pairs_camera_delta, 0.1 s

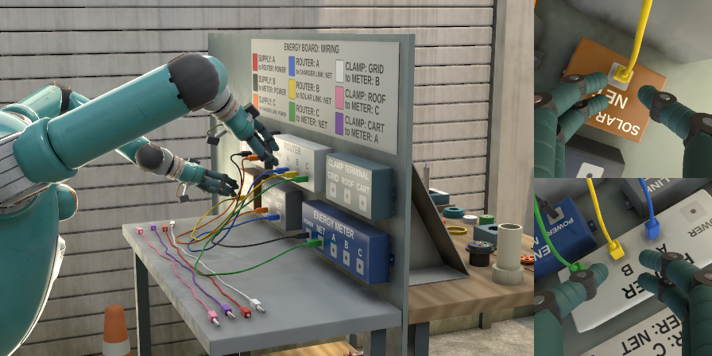R 9 -52 1662, 60 58 55, -16 -58 79, 27, tips 0 -22 146, 12 22 147, -12 21 146. L -103 35 2028, 84 37 39, -48 21 85, 27, tips 0 22 146, 12 -21 146, -12 -21 147. Base. Camera 510, -1 -98 -19

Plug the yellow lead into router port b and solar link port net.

R: position x=+0 y=+0 z=+0 grip=+1 thumb thumb_x=+0 thumb_y=+0 thumb_z=+0 index index_x=+0 index_y=+0 index_z=+0 middle middle_x=+0 middle_y=+0 middle_z=+0 | L: position x=+3 y=+7 z=+2 rotation rx=+0.8 ry=-0.1 rz=-0.6 grip=-1 thumb thumb_x=+0 thumb_y=+0 thumb_z=-1 index index_x=+0 index_y=+0 index_z=+0 middle middle_x=+0 middle_y=+0 middle_z=+0 | base forward=+0 left=+0 turn_left=+0.0
